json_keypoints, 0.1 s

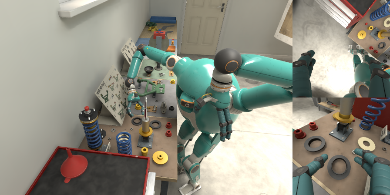R 378 -194 75, 11 78 -62, 99 -2 15, 66, tips 0 -42 146, 12 41 146, -12 41 146. L 328 362 449, 0 0 -100, 0 -100 0, 126, tips 0 75 145, 12 -74 147, -12 -74 147. Base. Camera 741 686 895, -36 -73 -58, -90 44 0
{"right": {"points": [365.1, -287.1, 148.7, 335.8, -192.9, 68.0, 420.7, -194.4, 81.1], "thumb": [0.0, -42.3, 145.6], "index": [11.5, 40.6, 146.4], "middle": [-11.5, 40.9, 146.4]}, "left": {"points": [327.8, 362.1, 568.8, 327.7, 289.0, 448.8, 327.8, 435.1, 448.8], "thumb": [0.0, 75.1, 145.4], "index": [11.5, -74.1, 146.5], "middle": [-11.5, -74.1, 146.5]}, "base": [0.0, 0.0, 0.000]}

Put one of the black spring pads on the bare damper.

{"right": {"points": [364.6, -287.7, 145.4, 335.2, -193.7, 64.5, 420.2, -195.1, 77.6], "thumb": [0.0, -42.4, 145.6], "index": [11.5, 41.0, 147.1], "middle": [-11.5, 41.2, 147.1]}, "left": {"points": [327.9, 362.0, 568.6, 327.8, 288.9, 448.7, 327.9, 435.0, 448.6]}, "base": [-0.1, 0.0, 0.000]}
